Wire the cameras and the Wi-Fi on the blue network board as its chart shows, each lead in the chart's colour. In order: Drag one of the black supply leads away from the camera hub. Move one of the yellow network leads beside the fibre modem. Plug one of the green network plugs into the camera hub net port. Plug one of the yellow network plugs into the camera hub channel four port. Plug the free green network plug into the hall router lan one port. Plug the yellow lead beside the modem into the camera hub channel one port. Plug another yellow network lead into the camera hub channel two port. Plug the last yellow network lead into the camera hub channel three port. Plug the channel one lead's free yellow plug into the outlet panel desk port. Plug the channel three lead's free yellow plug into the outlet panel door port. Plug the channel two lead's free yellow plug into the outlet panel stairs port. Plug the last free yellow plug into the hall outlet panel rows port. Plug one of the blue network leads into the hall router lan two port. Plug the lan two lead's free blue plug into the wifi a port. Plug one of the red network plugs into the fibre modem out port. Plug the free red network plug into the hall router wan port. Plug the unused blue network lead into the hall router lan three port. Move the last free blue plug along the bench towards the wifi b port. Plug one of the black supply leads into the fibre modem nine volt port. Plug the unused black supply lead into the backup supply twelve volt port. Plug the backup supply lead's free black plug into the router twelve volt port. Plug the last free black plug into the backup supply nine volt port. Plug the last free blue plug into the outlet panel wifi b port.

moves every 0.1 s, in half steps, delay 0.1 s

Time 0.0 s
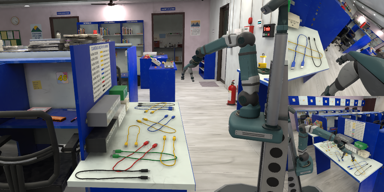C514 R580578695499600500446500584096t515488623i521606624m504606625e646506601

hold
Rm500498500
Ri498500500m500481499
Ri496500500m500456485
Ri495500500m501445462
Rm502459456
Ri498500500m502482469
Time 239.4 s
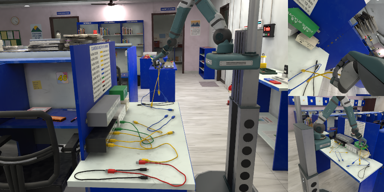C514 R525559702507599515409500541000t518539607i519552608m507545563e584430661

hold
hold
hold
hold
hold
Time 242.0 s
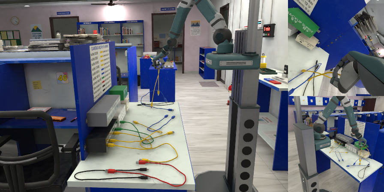C514 R525559702507599515409500541000t518539607i519552608m507545563e584430661

R498494476500494500500
R496490454500490500500
R494486434500486500500
R493484420500482500500
R491482415500480500500
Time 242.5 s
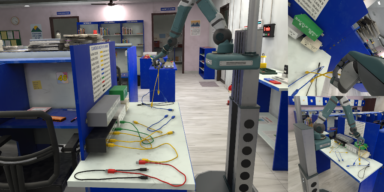C514 R525557694506599515406500535000t518539607i519552608m507545563e585427657

R491476415498482500500
R491466418498482498500
R492452426498482500500
R494442434500484500500
R495434438498486500500
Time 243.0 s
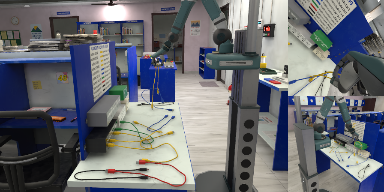C514 R522548673503599516402500518000t518539607i519552608m507545563e595420644

R493432440498486500500
R493434442498486500500
R493440448500486498500
R495454460500490498500
R496468472500494500500
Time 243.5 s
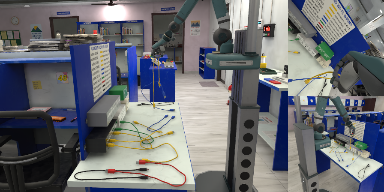C514 R521532659501599516400500505000t518539607i519552608m507545563e610416636

hold
hold
hold
R500500498500500500500
R500498498
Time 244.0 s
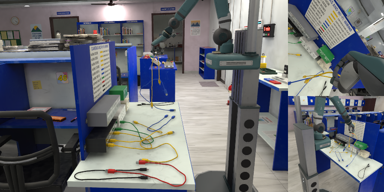C514 R521529657501599516400500504000t518539607i519552608m507545563e611416636

hold
hold
hold
hold
hold
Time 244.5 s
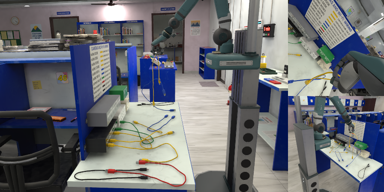C514 R521529657501599516400500504000t518539607i519552608m507545563e612416636

hold
hold
hold
hold
hold
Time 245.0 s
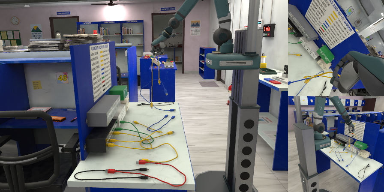C514 R521529657501599516400500504000t518539607i519552608m507545563e612416636

hold
hold
hold
hold
hold
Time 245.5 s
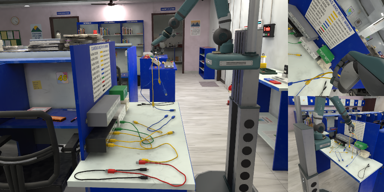C514 R521529657501599516400500504000t518539607i519552608m507545563e612416636

hold
hold
hold
hold
hold
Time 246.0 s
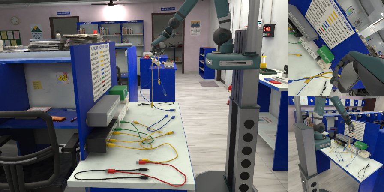C514 R521529657501599516400500504000t518539607i519552608m507545563e612416636

hold
hold
hold
hold
hold
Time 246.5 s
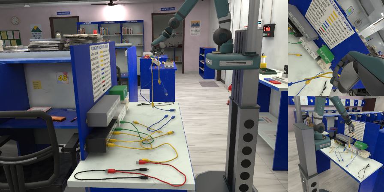C514 R521529657501599516400500504000t518539607i519552608m507545563e612416636

hold
hold
hold
hold
hold
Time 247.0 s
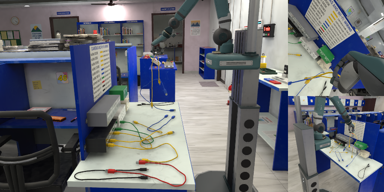C514 R521529657501599516400500504000t518539607i519552608m507545563e612416636

hold
hold
hold
hold
hold
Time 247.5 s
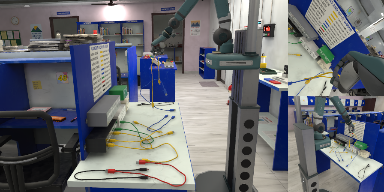C514 R521529657501599516400500504000t518539607i519552608m507545563e612416636

hold
hold
hold
hold
hold
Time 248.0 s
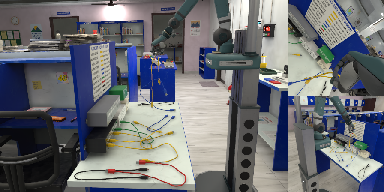C514 R521529657501599516400500504000t518539607i519552608m507545563e612416636

hold
R499508506502498498500
R499520512506494495500
R496534522509488493500
R495546533513484491500
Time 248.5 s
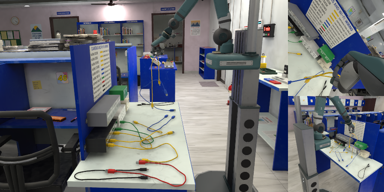C514 R521532658502598518400502501000t518539607i519552608m507545563e607417637

R495554539515482489500
R498558540517480486500
R498558540517478486500
R498558540517476486500
R497560536521464482500
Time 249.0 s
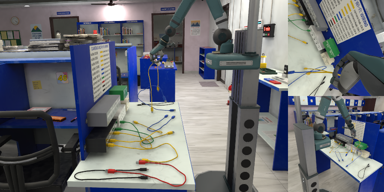C514 R520545667508595531402513486000t518539607i519552608m507545563e595420642

R497562532526450476500
R496562526530436471500
R496562522529426469500
R498562518529418469500
R499560516530414471500
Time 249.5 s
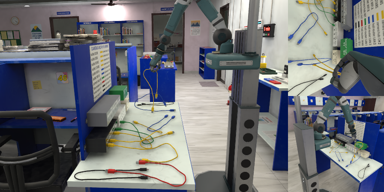C514 R519562676505581558428543446000t518539607i519552608m507545563e576431649

R499552510530412477500
R501546506529414483500
R502540502529416487500
R502534500527422490500
R502526500521440492500
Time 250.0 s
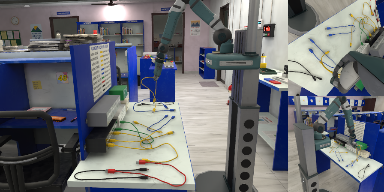C514 R517574679467566568489569428000t518539607i519552608m507545563e567438652

R502518500514460495500
R502508500508480497500
hold
hold
hold
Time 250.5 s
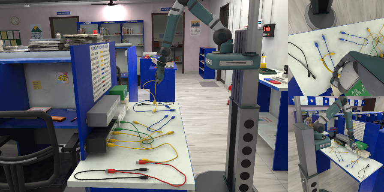C514 R517577678452561563509575435000t518539607i519552608m507545563e565440652

hold
hold
hold
hold
hold
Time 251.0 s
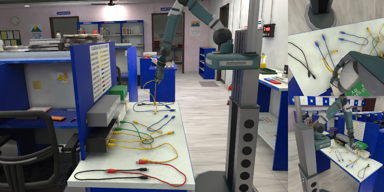C514 R517577678453561563509575434000t518539607i519552608m507545563e566440652

hold
hold
R500508498500502500500
R500516496498504500500
R499530492498506500500
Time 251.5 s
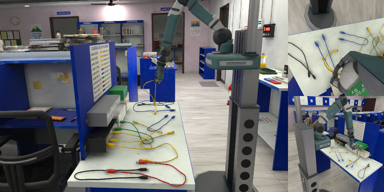C514 R517578678453561564508575434000t518539607i519552608m507545563e564441653

R499540488496508500500
R498544482496508502500
R496544474496506502500
R491540465496502504500
R490536459498498504500
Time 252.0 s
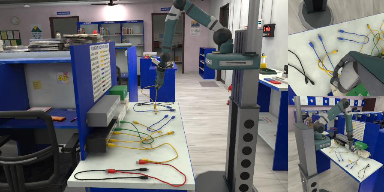C514 R516587675456563564504573431000t518539607i519552608m507545563e558447652

R490534457498496504500
R490532455498496502500
R488532455496498504500
R490534455496498504500
R490534455496498504500
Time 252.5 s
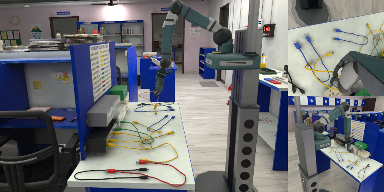C514 R513597663452562562502571430000t518539607i519552608m507545563e550457646

R490534455496498504500
R492534457496500504500
R493530461496500504500
R493522470496500502500
R496516480498500502500
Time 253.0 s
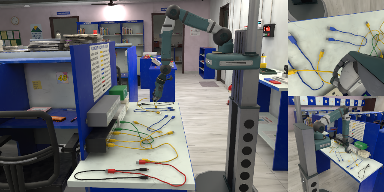C514 R511605653450563560500569428000t518539607i519552608m507545563e545464640

R499508488
hold
hold
hold
hold
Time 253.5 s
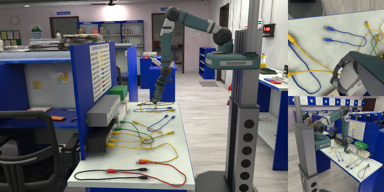C514 R511607651449563559500568427000t518539607i519552608m507545563e545465639

hold
hold
hold
hold
hold
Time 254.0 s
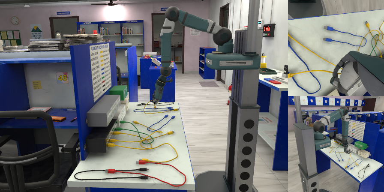C514 R511607651449563559500568427000t518539607i519552608m507545563e545465639

hold
hold
hold
hold
R500492504500502500500
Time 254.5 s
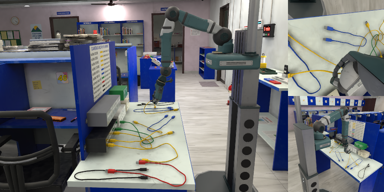C514 R511607651449563559500568427000t518539607i519552608m507545563e545465639

R501480508500502498500
R501464516500504498500
R502452522500506496500
R502442528500508496500
R501438532500510496500
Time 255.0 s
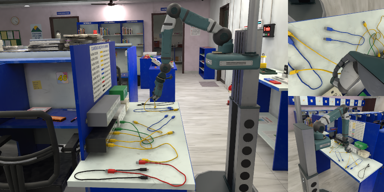C514 R511599655453564560499568427000t518539607i519552608m507545563e550456642

R503440536498512496500
R503440538498514496500
R501440538498514496500
R501440538498516496500
R501440534494524497500
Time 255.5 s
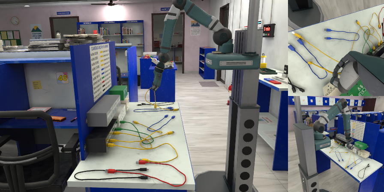C514 R512583663461566564493567426000t518539607i519552608m507545563e560443645

R500438528490532497500
R495436516484548499500
R492434505478562500500
R490432497474574498500
R489432493474582498500
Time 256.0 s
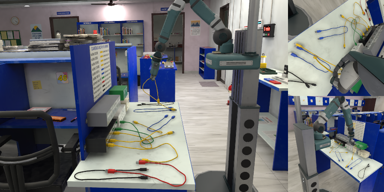C514 R512569667484574565468559426000t518539607i519552608m507545563e569435645

R487432491474586498500
R487434491474588498500
R489436491476588498500
R489440489476588498500
R485448489478588496500
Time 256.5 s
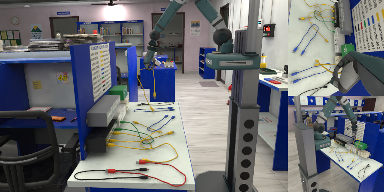C514 R511550664531588536419544462000t518539607i519551608m507545563e578428644

R483458491477588492500
R481464492479590490500
R481468490481590490500
R481470490483588489500
R483470489487588489500
